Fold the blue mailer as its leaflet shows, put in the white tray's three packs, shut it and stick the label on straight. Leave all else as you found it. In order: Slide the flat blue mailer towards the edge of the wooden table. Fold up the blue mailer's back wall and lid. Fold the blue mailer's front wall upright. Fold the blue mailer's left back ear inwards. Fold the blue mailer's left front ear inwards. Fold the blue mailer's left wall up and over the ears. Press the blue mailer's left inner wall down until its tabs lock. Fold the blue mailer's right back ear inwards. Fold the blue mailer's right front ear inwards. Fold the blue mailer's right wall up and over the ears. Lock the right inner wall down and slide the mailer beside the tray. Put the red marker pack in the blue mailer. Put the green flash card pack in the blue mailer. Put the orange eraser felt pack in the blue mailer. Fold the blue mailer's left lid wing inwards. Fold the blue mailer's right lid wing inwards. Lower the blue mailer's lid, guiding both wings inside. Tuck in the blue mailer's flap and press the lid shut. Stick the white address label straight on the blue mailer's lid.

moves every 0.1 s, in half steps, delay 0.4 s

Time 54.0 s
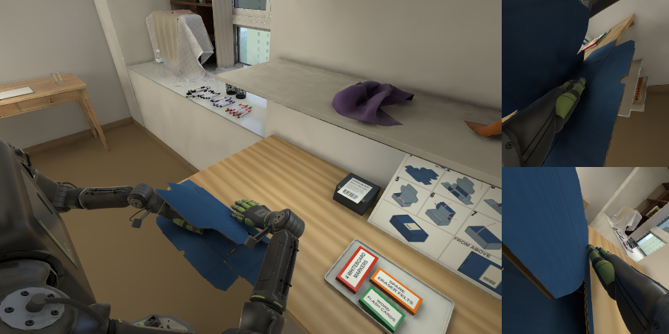C538 R499663370488598517443479580026t551606573i527643597m504653602r482645598l460621588e497627275 L450674375531595491405531502031t555396574i526356596m504344599r482353595l459377583e337642385

Rt517490508 Lr499509510
R493520496497496489500t520490506 Li500500501m500509510
R496516499t523488507 Lr499508509
R504502507498494490500 Li500502502m500510510r499509509
R517484522503494494500t524486508 Li500504504r499508508
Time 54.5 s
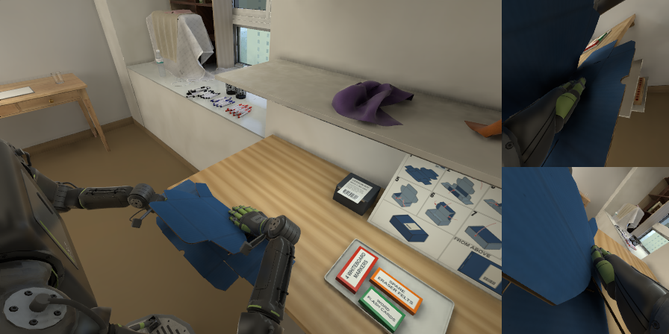C538 R497665367486598515445479581024t544609570i526644597m504653602r482645598l460621588e496628272 L450674375531595491405531502030t555396574i527357598m504345600r482354596l460376584e337642385

R535466542514496503500t520487508 Li500500499
R552458556526498511500t516488506 Li500499498r499509509
R565464565529502514500t507493504 Li500499497
R573480557526504511500t503496502 Li500499497
R581494525519508507500t495504498 Li500499497
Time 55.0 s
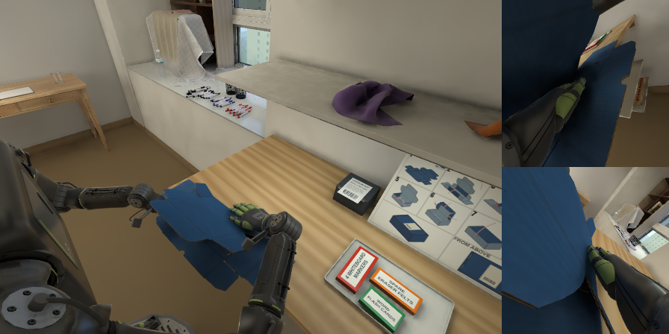C538 R498664370485598515444479580029t554604574i527644597m504653602r482645598l460621588e496627275 L451674375532594491405532502029t555396574i527358599m504346602r483355597l460377585e337642385

R586502489510510504500t489509496 Li500499496
R587502453506506503500t489510494l500502497 Lm500509509
R582498429501504499500t494505497 Li499499496
R572492414494504494500t495503498 Li500499500
R559488404487504493500 L490516496i500499501
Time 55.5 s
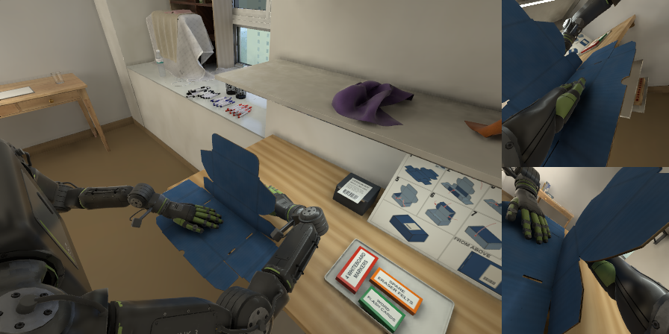C538 R516657384476590536450457575040t568593581i527644597m504653602r482645598l460621587e497621292 L451674375532594491405532502029t555396574i527358599m505347602r483355597l460377585e337642385

R545486399481504490500t498501499e524494418 L489500497
R534484396479504488500t500501499e518496406 L487484499497502514500
R522482394477506486500e511498402 L487466502500506511500
R508480399480510489500e504498398 L486454509503512511500r499506505
R479480413483516492500 L490450519506524511500m500499499r500498498
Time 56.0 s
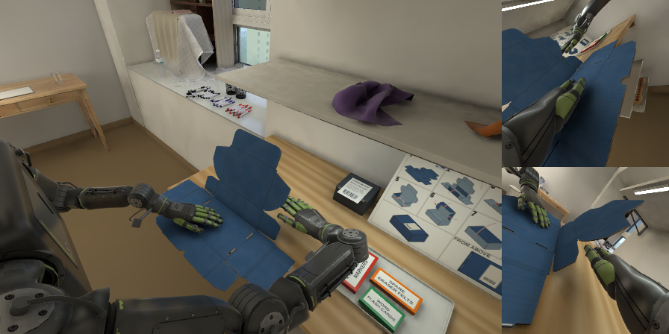C538 R537656365479591535453459578030t556603575i527644597m504653602r482645598l461621588e503614286 L450674375531595491405531502030t555396574i527356596m504346602r482355597l460377585e337642385

R455478426486520495500t501500500 L493452527509534511500m500493493r501493493
R434476433487524496500 L492450534513540513500m500492492r501492492
R421474438490528496500 L492448540514546514500
R426476448491524497500t499500500 L492452534510542513500
R440480461494518500500 L493462527507532510500
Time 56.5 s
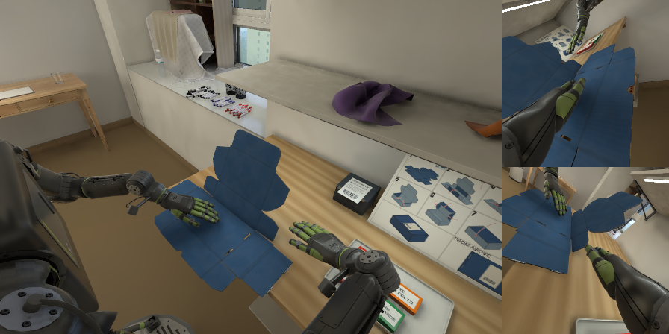C538 R542653337491598518458480588029t556604574i527644597m504653602r482645598l461621588e505614257 L448665377522597490404523512026t555396574i527356597m504355610r481363605l460377585e340636394

R464488479497510500500t498501500 L496478516506520506500
R484494493
Rt498501500
hold
R500498500500500500500t501500500
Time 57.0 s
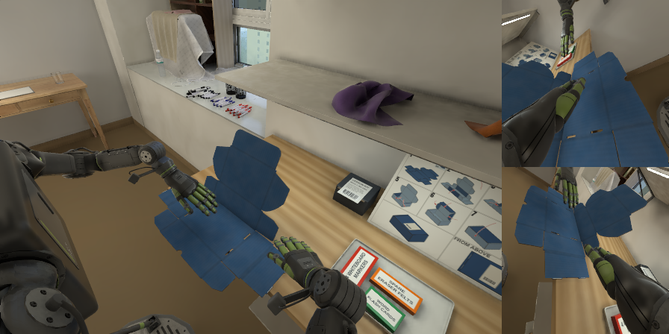C538 R525647321498599510478490597030t558603574i527644597m504653602r482645598l461621588e498606228 L446652386509600495413510548030t555396574i527356597m504347602r482355598l460377585e350623409

Rt501500500
R497498500 L496498501
Rt498500500 L496500501
Rt501500500
Rt500500501 L497500500
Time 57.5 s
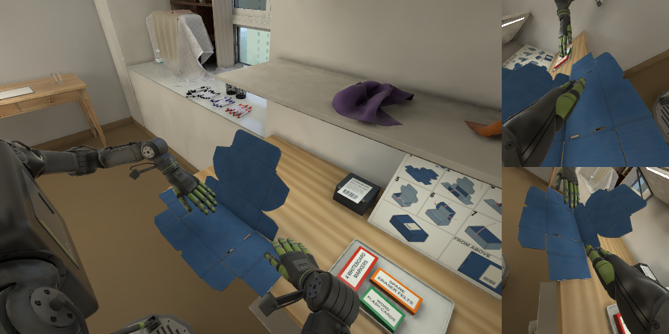C538 R523647320498600510480490597029t556604574i527644597m504653602r482645598l461621587e498605226 L446652387508600496415509551030t555396574i527356597m504347602r482355598l460377585e351623410

Rt501500500
Rt499500500
Rt498501500 B498501499
Rt499500500 B490505495
B478510489
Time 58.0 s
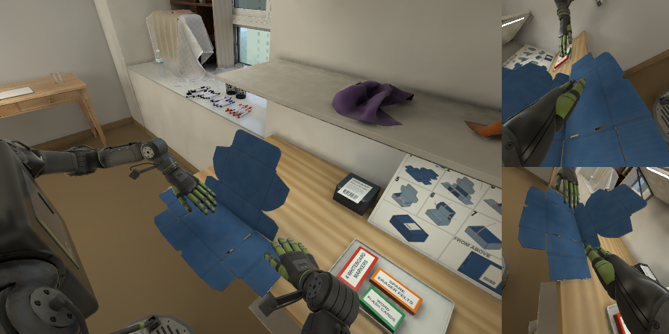C538 R523647320498600510480490597029t556604574i527644597m504653602r482645598l461621587e498605226 L446652387508600496415509551030t555396574i527356597m504347602r482355598l460377585e350623410

Rt501500500 B472513485
B477511488
B489505495
hold
hold
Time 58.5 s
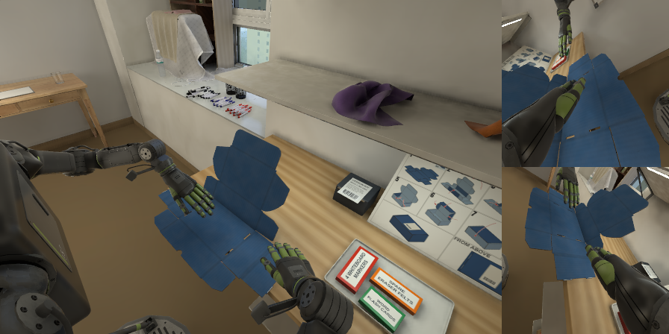C538 R518647315498600509482490598029t555604574i527644597m504653602r482645598l461622587e492604223 L443652384507600496416508553030t555396574i527356597m504347602r482355598l460377585e347623409

hold
hold
hold
hold
hold
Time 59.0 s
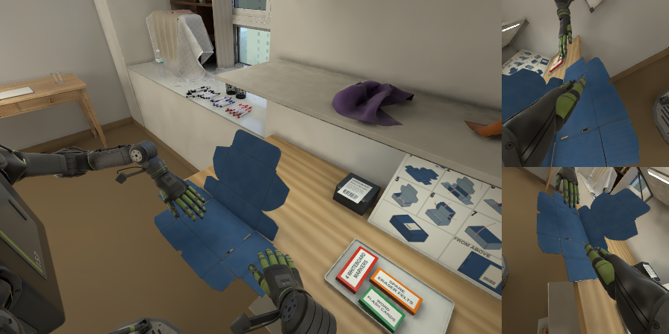C538 R514647312498600510483490598029t556604574i527644597m504653602r482645598l461622587e484605219 L439652382507600496416509554030t555396574i527356597m504347602r482355598l460377585e344623408

hold
hold
Li500501501
Lt512509506i499506507m500503503r500500501
Lt523535522i497517517m500512511r501506507l501501501
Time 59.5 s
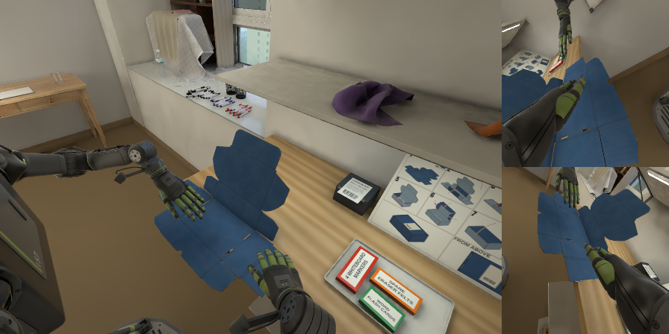C538 R513647311498600510483490598029t556604574i527644597m504653602r482645598l461622587e484605218 L438652381508600496417509554030t555396574i527356597m504347602r482355598l460377585e344623408

Lt512565540i496526521m500526518r503515513l504506507
Lt476586544i496527518m500534518r504523517l508513513
Lt442583529m500529511r504526515l510514513
Lt448555511i498510505m500518506r502522511l507509508
Lt472526499m500511502r501515506l504505504
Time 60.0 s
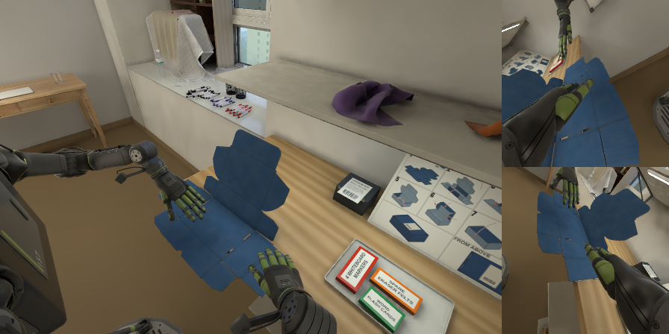C538 R513647311498600510483490598029t556604574i527644597m504653602r482645598l461622587e484605218 L438652381508600496417509554040t573415587i525367608m504355610r483359602l460378586e344623408

Lt490511497l502504503
Lt494505498
Rt512491505i499494506m500497503
Rt522465522i497486514m500486512r501493507l500501499
Rt512435540i495471523m500473519r503484514l503496505 Lt499500500
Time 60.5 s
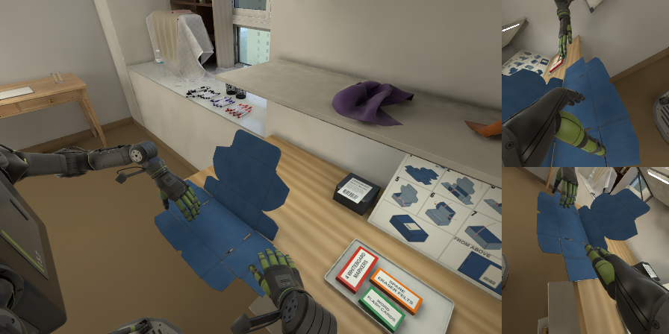C538 R513647312498600510483490598029t556604574i527644597m504653602r482645598l461622587e484605219 L439652381508600496417509554096t520509624i521394624m504392626r487392621l471393601e344623408

Rt476413544i495470520m500463518r504476518l507492509
Rt446418529m500469511r504470517l510484514
Rt451446511i499488506m500481505l508488510
Rt467472499i500496502m500492502r501487505
Rt485489497i500498501l502497502
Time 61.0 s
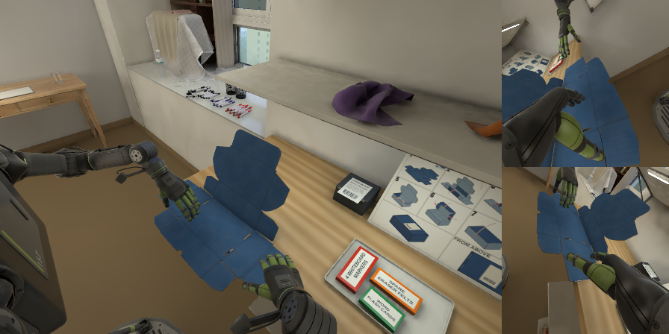C538 R513647312498600510483490598053t576559604i523623615m504633618r484634608l462620589e484605219 L439652381508600496417509554096t515513623i521394624m505393625r487393622l472395602e344623408

Rl501499501
Rl501498501
Rt499499500l500499501
hold
hold
